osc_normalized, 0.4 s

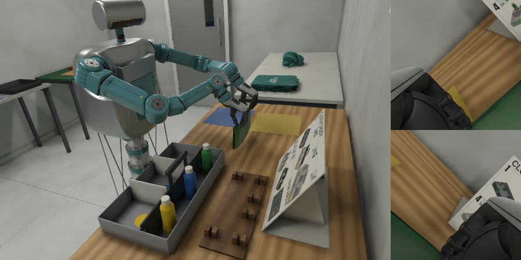R 582 32 152, 2 0 -100, 100 -1 2, 0, tips 16 31 124, 21 45 124, 5 44 124. L 584 228 151, 2 0 -100, -100 1 -2, 0, tips 15 -31 124, 20 -43 123, 5 -42 123. Base. Camera 843 -1010 678, -38 81 -45, 92 38 -9

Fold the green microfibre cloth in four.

[-0.356, 0.004, -0.218, -0.001, -0.101, 0.001, 1.00, 0.000, 0.000, 0.000, 0.000, 0.000, 0.000, 0.000, 0.000, 0.000, -0.358, 0.004, -0.217, -0.002, -0.101, 0.001, 1.00, 0.000, 0.000, 0.000, 0.000, 0.000, 0.000, 0.000, 0.000, 0.000, 0.000, 0.000, 0.000]
